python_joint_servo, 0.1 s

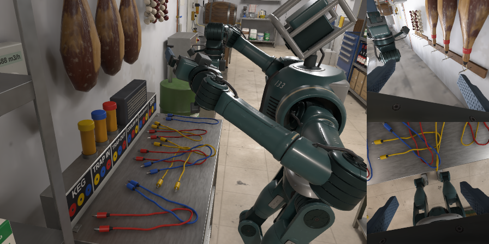R joints 118 19 -85 101 -61 98 -94, 352 -15 320, 0 0 -100, 0 -100 0, 110. L joints 15 92 6 120 3 33 -91, 404 218 480, 42 -89 16, 83 45 33, 110. Torso joints 439. Base. Camera 273 1003 647, 16 -90 -42, -98 -19 3
right.servo_j([2.066, 0.325, -1.487, 1.768, -1.058, 1.703, -1.643])
right.gripper.move(0.110)
left.servo_j([0.267, 1.600, 0.110, 2.099, 0.044, 0.575, -1.591])
left.gripper.move(0.110)
torso.move(0.439)
base.move(0.000, 0.000, 0.000)

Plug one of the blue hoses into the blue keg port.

right.servo_j([2.064, 0.325, -1.489, 1.770, -1.060, 1.700, -1.643])
left.servo_j([0.353, 1.494, -0.007, 2.116, 0.255, 0.303, -1.387])
torso.move(0.440)
